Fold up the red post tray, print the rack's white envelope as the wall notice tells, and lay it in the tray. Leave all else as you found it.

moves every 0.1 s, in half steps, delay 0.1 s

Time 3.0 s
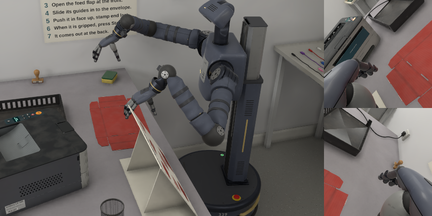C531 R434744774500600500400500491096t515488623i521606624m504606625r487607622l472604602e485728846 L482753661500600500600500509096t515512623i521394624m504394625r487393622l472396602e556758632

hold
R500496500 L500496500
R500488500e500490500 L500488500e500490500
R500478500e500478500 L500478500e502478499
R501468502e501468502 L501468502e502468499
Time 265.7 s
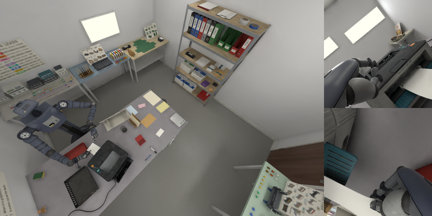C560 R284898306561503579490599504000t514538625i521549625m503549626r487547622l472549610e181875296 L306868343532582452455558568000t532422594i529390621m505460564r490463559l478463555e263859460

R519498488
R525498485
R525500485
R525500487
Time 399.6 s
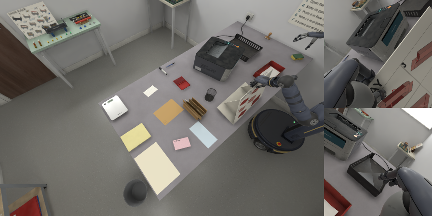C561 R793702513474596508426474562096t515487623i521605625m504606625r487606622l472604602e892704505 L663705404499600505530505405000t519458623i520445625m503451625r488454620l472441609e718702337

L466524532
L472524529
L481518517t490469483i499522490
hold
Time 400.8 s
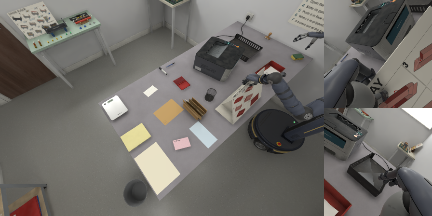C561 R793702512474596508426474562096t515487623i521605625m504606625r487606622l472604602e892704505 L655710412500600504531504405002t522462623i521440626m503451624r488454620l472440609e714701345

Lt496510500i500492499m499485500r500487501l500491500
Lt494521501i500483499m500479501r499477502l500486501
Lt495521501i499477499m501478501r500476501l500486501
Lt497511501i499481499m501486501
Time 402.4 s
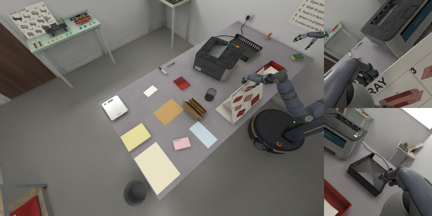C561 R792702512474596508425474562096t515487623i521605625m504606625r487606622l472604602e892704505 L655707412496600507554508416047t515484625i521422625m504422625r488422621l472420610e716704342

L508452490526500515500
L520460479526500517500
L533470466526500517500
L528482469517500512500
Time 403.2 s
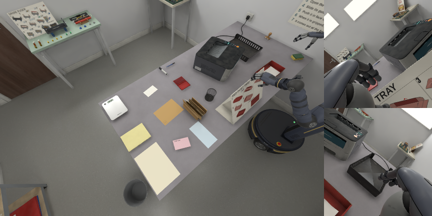C561 R793702512474596508426474562096t515487623i521605625m504606625r487606622l472604602e892704505 L660694406479593531551538423047t515484625i521422625m504422625r488422621l472420610e727713337

hold
hold
hold
hold
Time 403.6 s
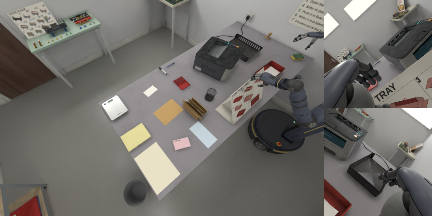C561 R793702512474596508426474562096t515487623i521605625m504606625r487606622l472604602e892704505 L660695406479593532551538423047t515484625i521422625m504422625r488422621l472420610e727713337

L509484504t500507500i500493500m500493500r500492500l501492500
L518468508t500516500i500484500m500484500r500484500l500485497
L530452514500498500500t500523499i500478500m500477500r500481500l500481494
L539446518t500521498i500480498m500479500r500483500l500484493
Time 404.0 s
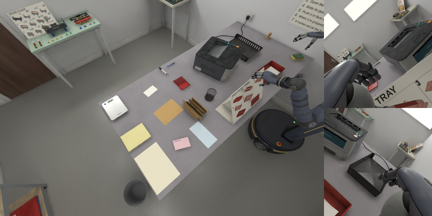C561 R792702512474596508425474562096t515487623i521605625m504606625r487606622l472604602e892704505 L663690408479593531551538423070t515496625i521410626m504410625r488410622l472408608e725711337

L550454521500496500500i500489498l500491496
L561470525r500493500l500496498
L566484528502496500500r500496500
L568492529502496500500e501508512
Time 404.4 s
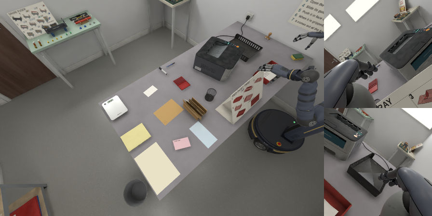C561 R793702512474596508426474562096t515487623i521605625m504606625r487606622l472604602e892704505 L675681413478593531553538424096t515513623i521394624m504394625r487395622l472396602e723709338

L568496529500496498500e497506515
L566496530500496498500
L562496527500496500500
L552496523
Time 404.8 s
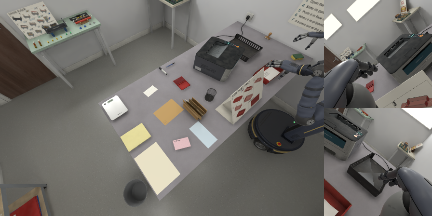C561 R793702512474596508426474562096t515487623i521605625m504606625r487606622l472604602e892704505 L688680419477593530556538426096t515513623i521394624m504394625r487393622l472396602e722710340

L541496517500498500500
L530498514
L516500507
hold
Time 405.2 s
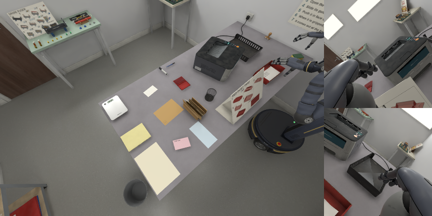C561 R793702512474596508426474562096t515487623i521605625m504606625r487606622l472604602e892704505 L697680423476592530557538427096t515513623i521394624m504394625r487393622l472396602e720708343

hold
hold
hold
hold
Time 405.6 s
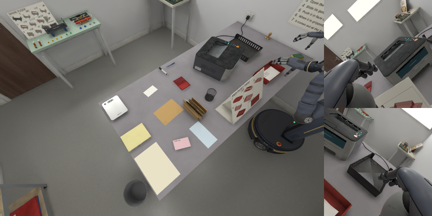C561 R792702512474596508425474562096t515487623i521605625m504606625r487606622l472604602e892704505 L698680423477592530557538427096t515513623i521394624m504394625r487393622l472396602e720708343

hold
hold
hold
hold
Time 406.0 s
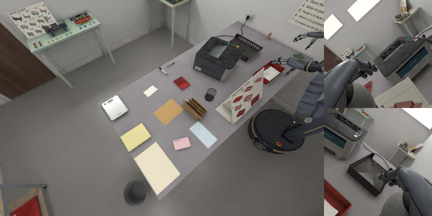C561 R793702512474596508426474562096t515487623i521605625m504606625r487606622l472604602e892704505 L698680423477592530557538427096t515513623i521394624m504394625r487393622l472396602e720708343

hold
hold
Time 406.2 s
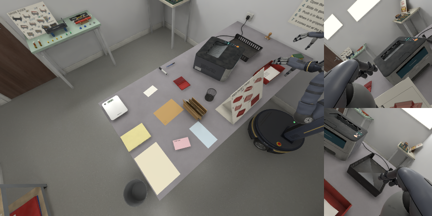C561 R793702512474596508426474562096t515487623i521605625m504606625r487606622l472604602e892704505 L698680423477592530557538427096t515513623i521394624m504394625r487393622l472396602e720708343

hold
hold
hold
hold
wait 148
done
